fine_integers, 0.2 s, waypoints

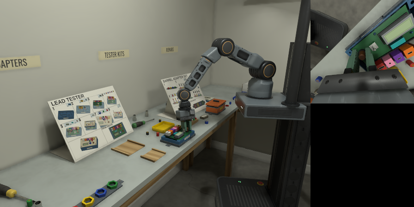R 495 256 49, -12 17 -98, 83 55 -1, 19. Base. Camera 479 1469 540, 15 -95 -28, -99 -16 -1
49500,25591,4943,-13970,-25971,-1422,1926,0,0,0

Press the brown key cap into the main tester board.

48812,23632,8271,-13987,-26020,-1501,2326,-8,0,2
